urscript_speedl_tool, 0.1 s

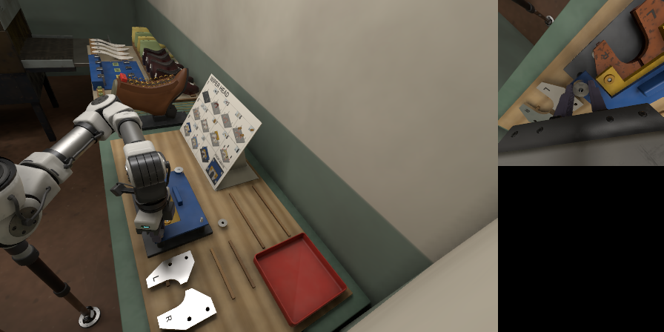R -158 560 347, 0 100 0, 0 0 100, 27. Base. Camera 649, 10 65 76, 99 -15 0

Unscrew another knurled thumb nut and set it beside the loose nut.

speedl(in_tool([0.000, 0.000, 0.000, -0.01, 0.00, -2.19]), a=5)
rq_move(255)
set_base([0.000, 0.000, 0.00])
